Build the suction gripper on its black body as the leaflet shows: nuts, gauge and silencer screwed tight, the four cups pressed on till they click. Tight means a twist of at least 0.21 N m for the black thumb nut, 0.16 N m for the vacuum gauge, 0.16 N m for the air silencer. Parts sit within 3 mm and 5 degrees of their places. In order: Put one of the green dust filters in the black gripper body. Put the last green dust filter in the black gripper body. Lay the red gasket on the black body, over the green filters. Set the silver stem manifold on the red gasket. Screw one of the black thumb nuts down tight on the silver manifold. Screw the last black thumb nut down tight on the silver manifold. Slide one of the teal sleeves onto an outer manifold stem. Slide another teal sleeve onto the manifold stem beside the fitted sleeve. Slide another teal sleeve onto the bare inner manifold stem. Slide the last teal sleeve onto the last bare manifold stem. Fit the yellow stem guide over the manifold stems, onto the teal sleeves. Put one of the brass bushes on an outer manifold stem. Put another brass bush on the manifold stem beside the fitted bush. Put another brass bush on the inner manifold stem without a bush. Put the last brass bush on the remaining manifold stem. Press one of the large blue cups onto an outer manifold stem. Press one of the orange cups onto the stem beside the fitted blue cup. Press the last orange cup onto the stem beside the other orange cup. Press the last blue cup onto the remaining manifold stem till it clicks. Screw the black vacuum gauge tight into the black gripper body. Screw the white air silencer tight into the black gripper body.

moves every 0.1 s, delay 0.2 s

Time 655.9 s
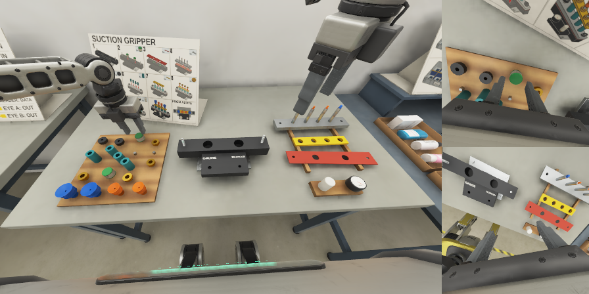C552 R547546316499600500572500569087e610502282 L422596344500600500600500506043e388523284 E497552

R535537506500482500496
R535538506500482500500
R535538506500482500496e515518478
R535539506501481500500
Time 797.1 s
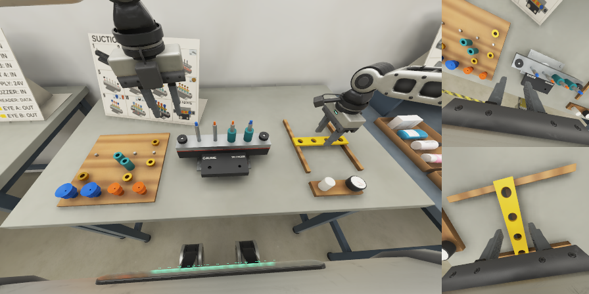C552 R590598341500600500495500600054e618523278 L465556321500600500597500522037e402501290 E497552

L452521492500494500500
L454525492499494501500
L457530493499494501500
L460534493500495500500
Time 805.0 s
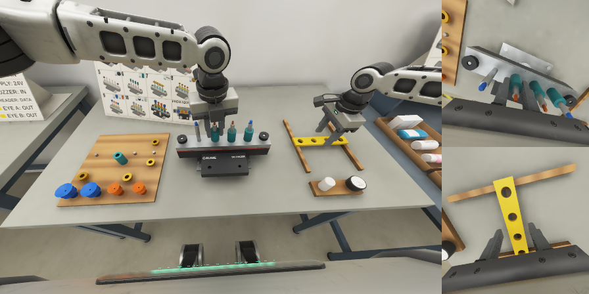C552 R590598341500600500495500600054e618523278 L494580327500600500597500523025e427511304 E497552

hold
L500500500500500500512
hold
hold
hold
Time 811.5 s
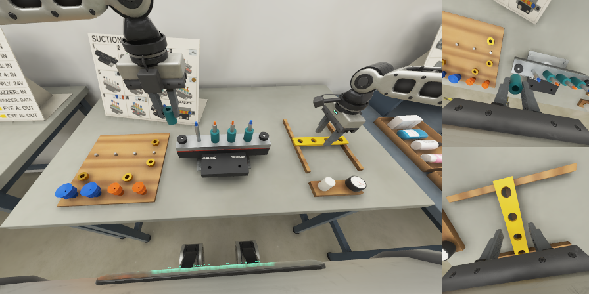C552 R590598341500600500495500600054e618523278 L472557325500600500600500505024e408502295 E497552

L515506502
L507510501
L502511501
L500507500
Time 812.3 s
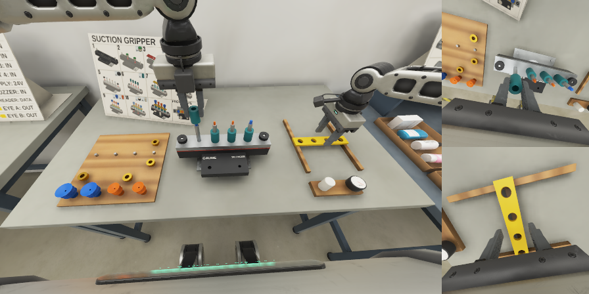C552 R590598341500600500495500600054e618523278 L482560326500600500600500505024e415503298 E497552

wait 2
R500506500 L500503500
R500512500 L500507500
R500514500 L500509500
R500510500 L500508501
R500505500 L500508500
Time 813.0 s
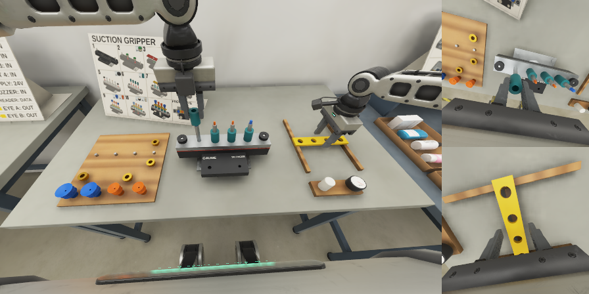C552 R590602341500600500495500600054e617524278 L481562326500600500600500505024e415505299 E497552

L500507500
L500504500
hold
hold
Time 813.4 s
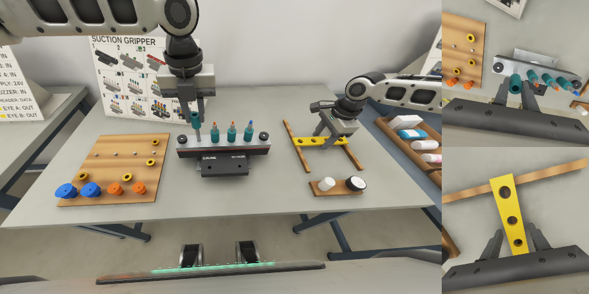C552 R590604341500600500495500600054e617525279 L481565327500600500600500505024e415506299 E497552

R500500500500500500474
hold
hold
hold
hold
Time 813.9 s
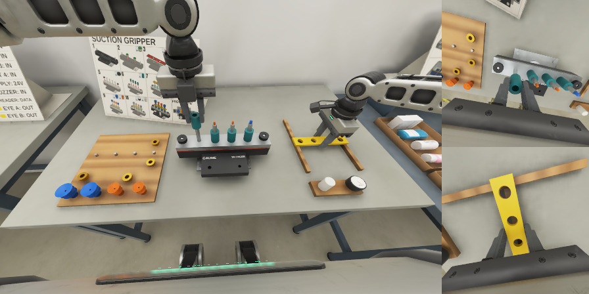C552 R590604341500600500495500600035e617525279 L482565327500600500600500505024e415506299 E497552

hold
R500500500500500500490 L500510500
L500521500e501505502
L500528500e501509503
L500528500
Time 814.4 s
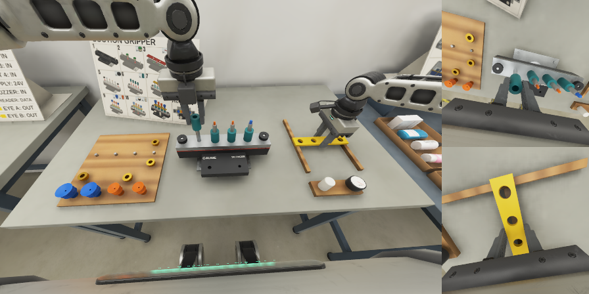C552 R590604341500600500495500600035e617525279 L481570327500600500600500505024e415507300 E497552

L500524500
L500517500
L500509500
hold
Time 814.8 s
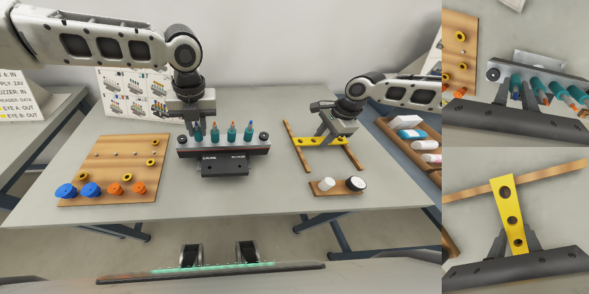C552 R590604341500600500495500600035e617525279 L482580327500600500600500505024e415512301 E497552

hold
hold
R499487500 L500500500500500500513
R498474500 L500498500
R492463499 L500488500
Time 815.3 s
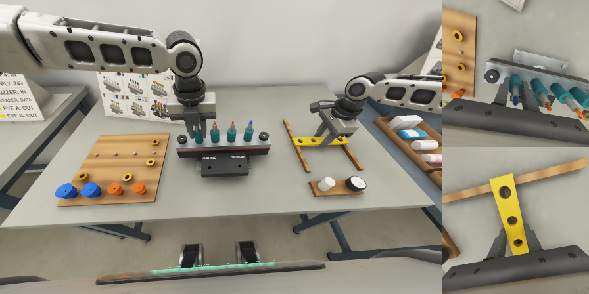C552 R590603341500600500495500600035e618524278 L482581327500600500600500505024e415513301 E497552

R484457497 L499476500
R474455496 L498467499
R466458495e494484507 L495463499
R459462494e490482512 L491469498
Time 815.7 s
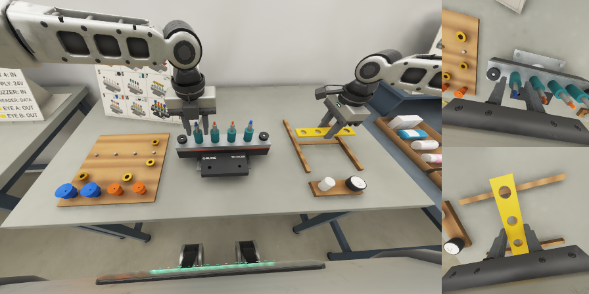C552 R585587340500600501495499600035e618520277 L481574327500600500600500505037e414509300 E497552

R455466493e487483515 L487479497
R452470493e484484518 L482490495
R451473493e481484520 L477498494
R449476493e478484521 L469509493
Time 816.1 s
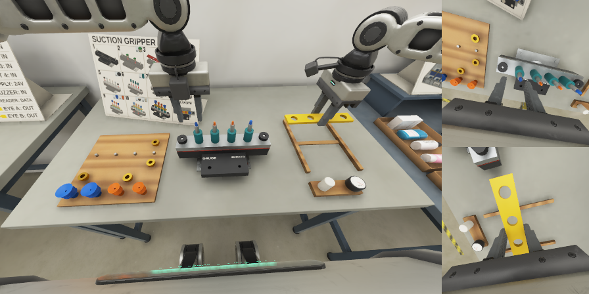C552 R567571337500600500495500600035e612512283 L477562326500600500600500505037e409504296 E497552

R448479493e474484522 L464520492
R447482492e471484522 L462529491
R446484492e468484522 L462534491500500501503
R446487492e464486522 L464537491
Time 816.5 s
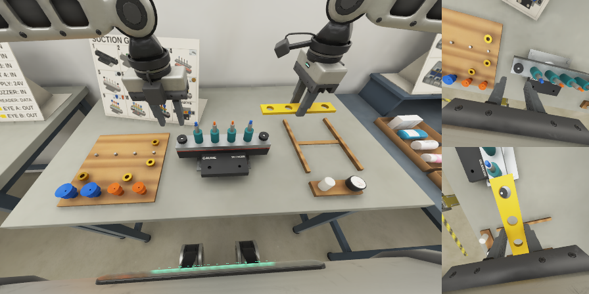C552 R544560334500600500495500600035e601505293 L463567322501600500600499505037e397509289 E497552

R445490492e462488520 L466538492
R445494492e459490519 L470538493
R446498492500500501500e458493517 L474535494
R454505493e463498514 L482529496
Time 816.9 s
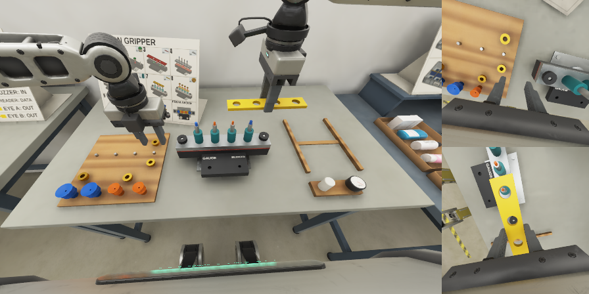C552 R521555330500600500495500600035e584499302 L448583319500600500600500505040e386517281 E497552

R465511495e471501510 L489523497
R477515497 L495516499
R487518498 L499512500
R494517500 L500506500
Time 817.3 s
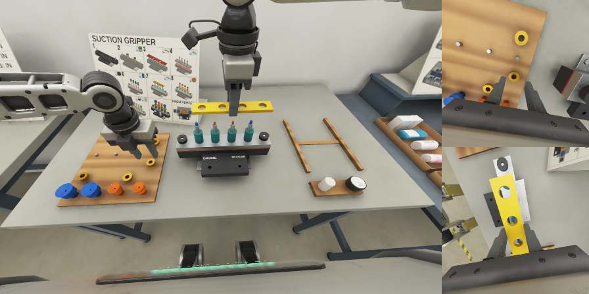C552 R502558328500600500495500600035e571499307 L441595317500600500600500505040e383522278 E497552

R499513500 L500502500
R500507500
hold
hold
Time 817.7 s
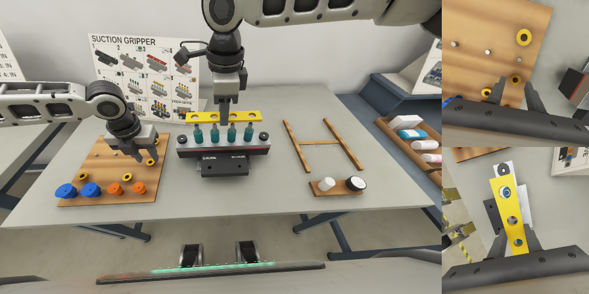C552 R500565327499600500495500600035e569502308 L441598317500600500600500505040e383523278 E497552

hold
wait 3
R501500500 L500506500
R501501500 L500511500
R501502500 L500512500
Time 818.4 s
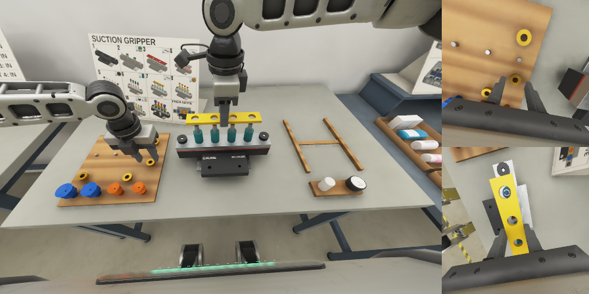C552 R500565328499600500495500600035e570502308 L441599317500600500600500505040e384523278 E497552

L500509500e500500501
R500506500 L500505500
R500512500 L500501500500501500478
R500517499
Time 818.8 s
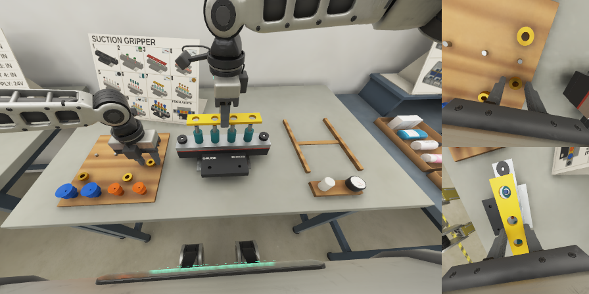C552 R500567328499600500495500600035e570503309 L441603317500600500600500505040e384524279 E497552

R500517500
R500514500 L500500500
R500510500
R500505500 L500500500500500500490
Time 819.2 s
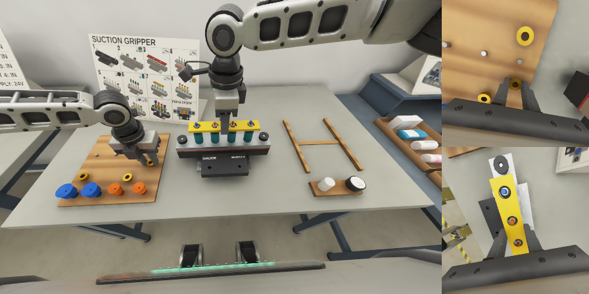C552 R500574327499600500495500600035e570507310 L441603317500600500600500505026e384524279 E497552

hold
hold
R500501500
R500502500500501499500
R500502500
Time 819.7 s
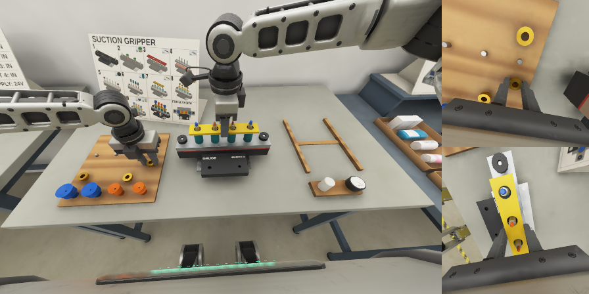C552 R500575328499600500495500600035e570507310 L441603317500600500600500505025e384524279 E497552

R500502500
R500502501
hold
hold
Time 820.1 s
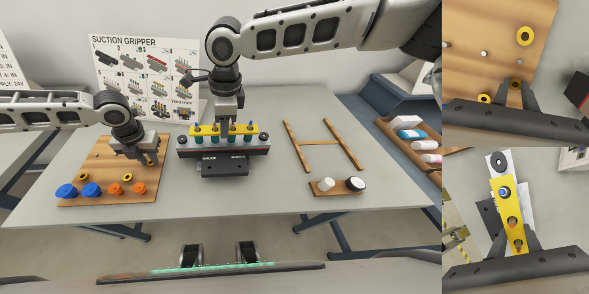C552 R500576328500600500496500600035e569508310 L441603317500600500600500505025e384524279 E497552

hold
R500500500500500500512
hold
hold
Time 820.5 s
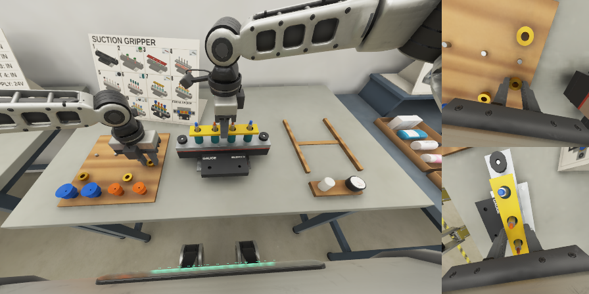C552 R500576328500600500496500600047e569508310 L441603317500600500600500505025e384524279 E497552

hold
R500495500
R500486499e500490497
R503479499500501500500 L500494500
R507478498500503500500 L500482500
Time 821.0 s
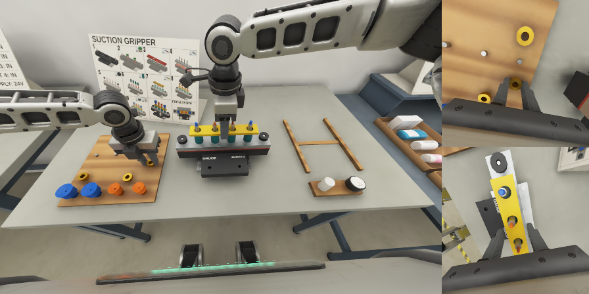C552 R500573328500600500496500600047e569506310 L441603317500600500600500505025e384524279 E497552

R516479495500507500500 L504470501
R527480491500512500500 L510461502
R535483489500517500500 L518457502500500500500e507479506
R539488488500519500500e537491480 L525456503
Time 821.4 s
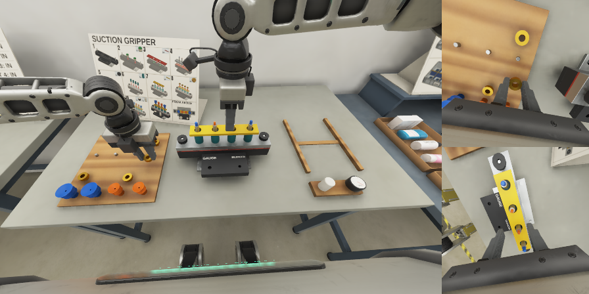C552 R507564325500600500506500600047e577501306 L443591317500600500600500505025e384520279 E497552

R541492487499519500503e537494478 L532459505
R541494486499519500500e537498477 L537463506
R541497487500519500500e536502476 L541467506
R541499487500519500500e535505474 L543470506
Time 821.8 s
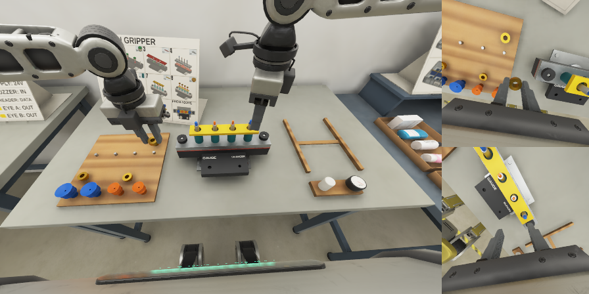C552 R525560320500600500534500594050e593499297 L456573319500600500600500505025e392510286 E497552

R541501487499519500500e534508472 L545474507
R541502487499519499500 L547476507
R541503487500519499500 L548479507
R541505487500519500500 L549482507
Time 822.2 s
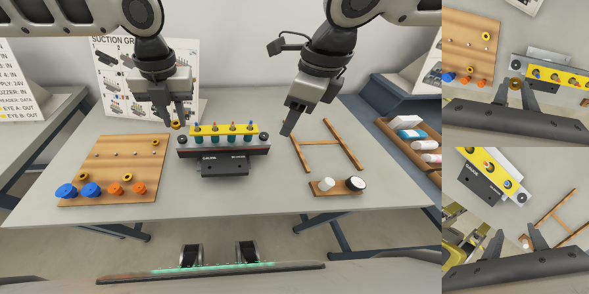C552 R542560314500600500560500580050e608502284 L475561322499600500600501505025e408503295 E497552

R540507487500519500503 L550485507
R540508487499519500500 L551488508e549492510
R541509487499519499500 L551492508e550494507
R541511487500519499500 L549497507
